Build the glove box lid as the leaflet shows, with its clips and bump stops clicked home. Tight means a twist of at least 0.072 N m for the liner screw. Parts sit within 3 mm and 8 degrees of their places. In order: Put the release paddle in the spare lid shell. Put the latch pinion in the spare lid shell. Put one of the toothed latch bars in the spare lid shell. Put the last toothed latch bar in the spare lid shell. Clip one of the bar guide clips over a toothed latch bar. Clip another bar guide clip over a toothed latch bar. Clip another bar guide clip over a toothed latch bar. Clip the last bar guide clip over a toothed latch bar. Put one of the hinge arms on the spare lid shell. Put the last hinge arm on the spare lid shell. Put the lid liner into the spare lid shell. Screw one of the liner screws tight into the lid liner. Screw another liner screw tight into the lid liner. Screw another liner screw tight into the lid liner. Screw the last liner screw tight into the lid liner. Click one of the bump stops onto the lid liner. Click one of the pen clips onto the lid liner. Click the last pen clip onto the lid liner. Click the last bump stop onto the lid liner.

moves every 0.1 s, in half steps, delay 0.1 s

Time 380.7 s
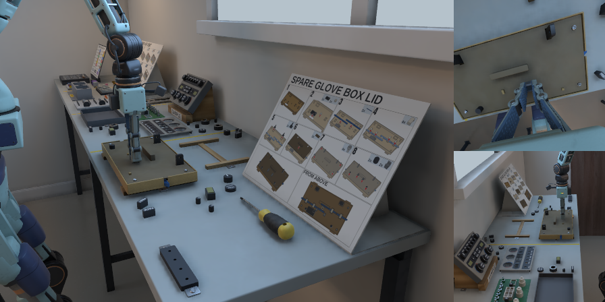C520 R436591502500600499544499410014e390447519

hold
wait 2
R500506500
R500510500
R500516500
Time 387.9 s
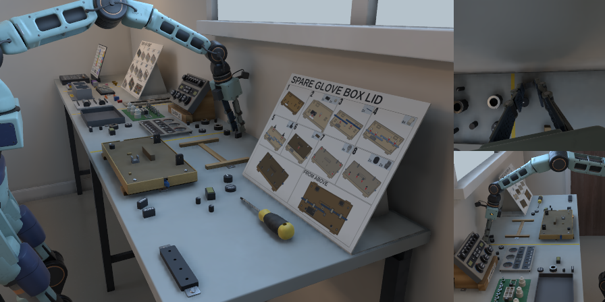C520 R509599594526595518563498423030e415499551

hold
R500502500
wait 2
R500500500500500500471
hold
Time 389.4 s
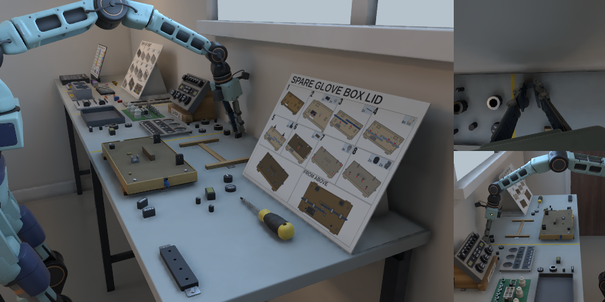C520 R509597594526595518563498423019e415498551

R491442493500488500500
R472434471500482500500
R449438449500476500500
R428458430500468500500
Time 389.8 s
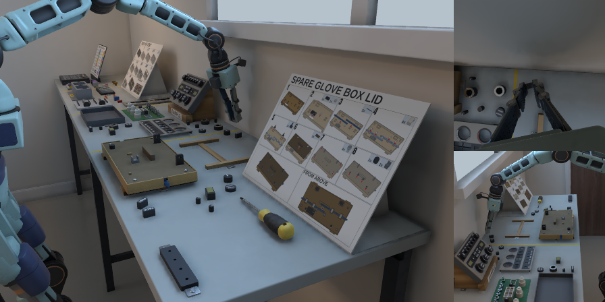C520 R503584588524595522573497432019e410481547

R416480418500462502500
R413496413499458504500
R411500411498454502500
R409502411498452502500e482444424
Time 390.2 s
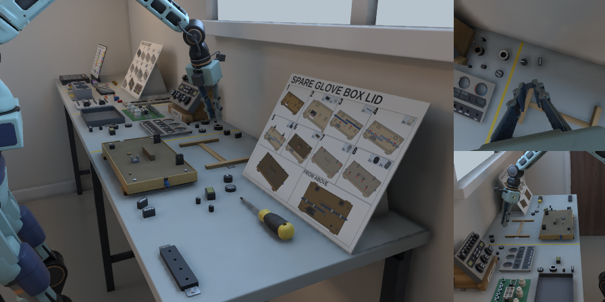C520 R484582569517595528590497457019e405462530

R409502413500452502500e481454428
R411502413499452504500
R411502409499452504500
R411500409500454502500
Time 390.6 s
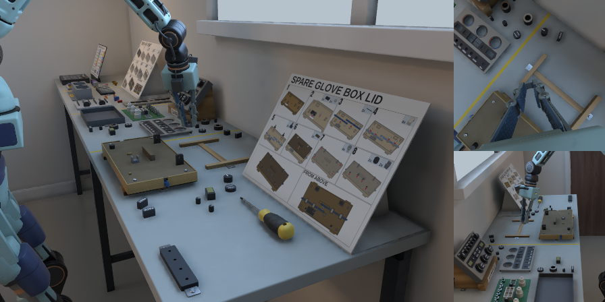C520 R464582550505595532600497492019e400453514

R409502409498454502500
R409502411498456502500
R413502413500460502500
R417500414500464502500
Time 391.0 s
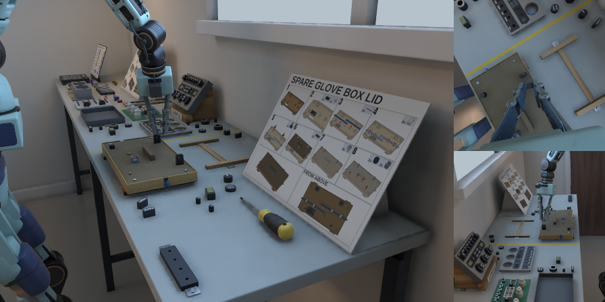C520 R444582531495595532597497524019e393446501

R423500421500470502500
R437506437498478502500
R455512454498484502500
R477518476
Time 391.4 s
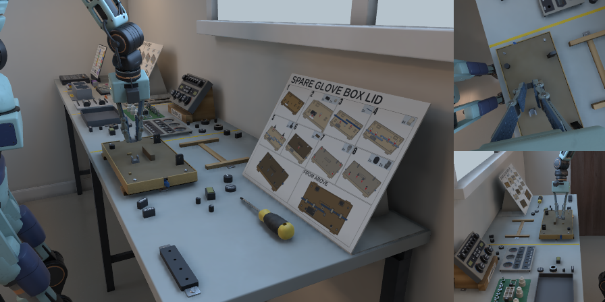C520 R430583517490595530591497541019e388443495

R495520493
R502512498
R502504500
hold
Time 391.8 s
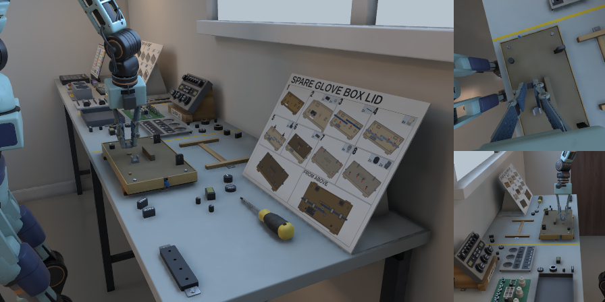C520 R429585516489595530591498542019e390445495

hold
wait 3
R500502500
R500504500
R500508500e507504507
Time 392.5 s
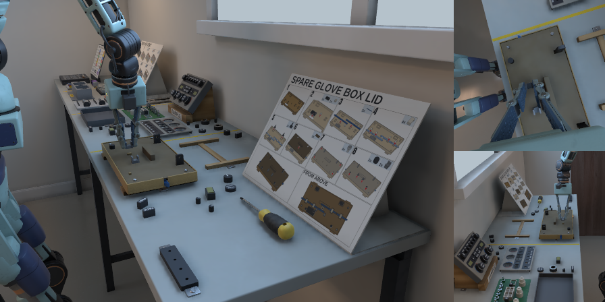C520 R429586517489595530591498542019e390445495

R500510500
R500510500498498500500
R500510500
R500510500
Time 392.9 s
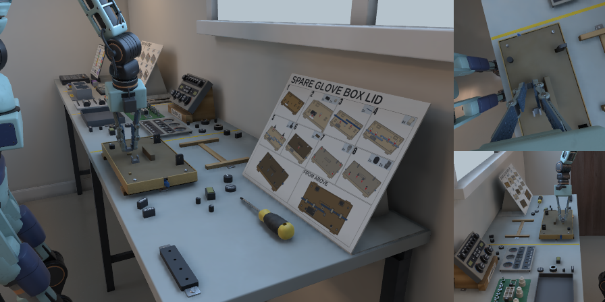C520 R429588517489595529591498542019e392446496

R500508500
R500508500
R500508500
R500506500
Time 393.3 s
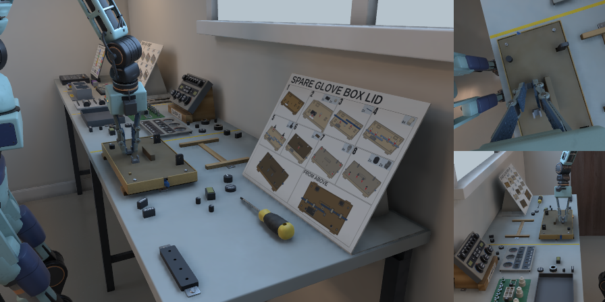C520 R429590517489595529591498542019e393447495

R500500500
hold
hold
hold
